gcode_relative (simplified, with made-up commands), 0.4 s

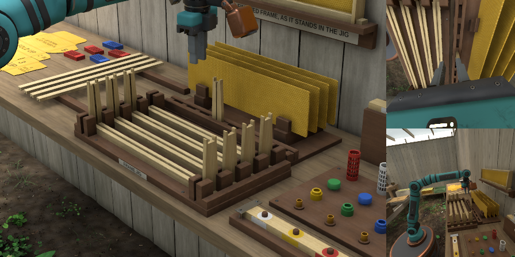R 786 -212 1023, 0 1 -100, 100 -4 0, 26. Base. Camera -499 -1037 1550, 76 50 -43, 54 -84 -2

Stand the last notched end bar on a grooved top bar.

G91 G1 X11.3 Y-35.1 Z-25.4 A0.2 B0.1 C-9.0 S25.9
